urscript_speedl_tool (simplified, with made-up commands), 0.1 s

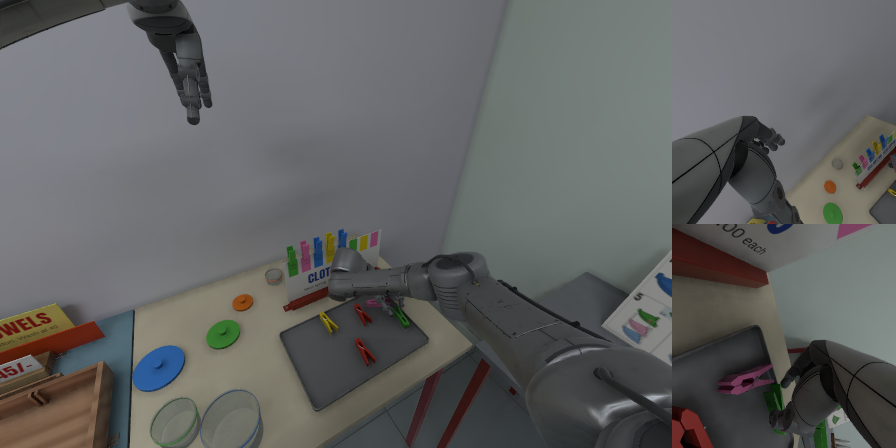R 186 707 588, 41 79 -46, 75 0 66, 20, tips 14 26 134, 17 76 136, 7 47 80, -11 44 71. L -221 98 489, 0 100 0, 32 0 -95, 104, tips 9 10 133, 25 -112 135, 7 -113 135, -11 -113 131. Base. Camera 737, 0 56 83, 100 0 0

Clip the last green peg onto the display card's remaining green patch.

right: speedl(in_tool([0.003, -0.045, -0.018, 0.00, 0.00, 0.00]), a=5)
right: rq_move(206)
right: set_thumb([0.000, 0.000, 0.000])
right: set_index([0.000, 0.000, 0.000])
right: set_middle([0.000, 0.000, 0.000])
right: set_ring([0.000, 0.000, 0.000])
left: speedl(in_tool([0.000, 0.000, 0.000, 0.00, 0.00, 0.00]), a=5)
left: rq_move(0)
left: set_thumb([0.000, 0.000, 0.000])
left: set_index([0.000, 0.000, 0.000])
left: set_middle([0.000, 0.000, 0.000])
left: set_ring([0.000, 0.000, 0.000])
set_base([0.000, 0.000, 0.00])
